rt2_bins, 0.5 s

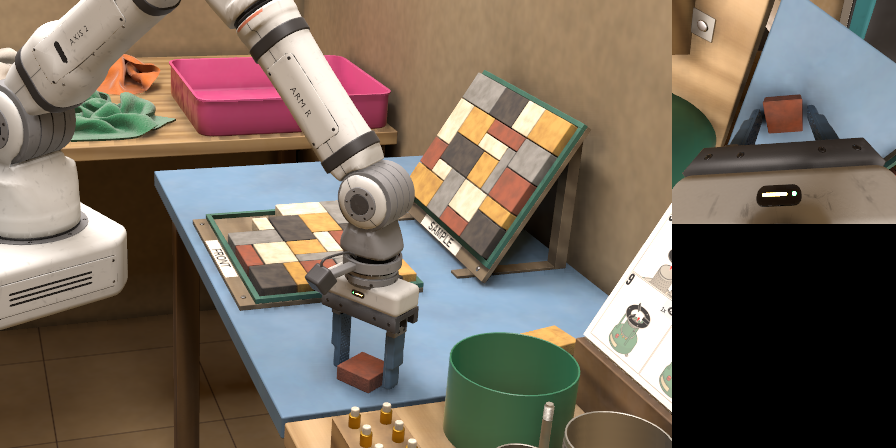R 212 -553 18, 1 0 -100, -14 99 0, 65. Camera -619 -1353 661, 64 67 -37, 73 -68 5

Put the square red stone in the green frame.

0 128 128 127 128 128 128 159
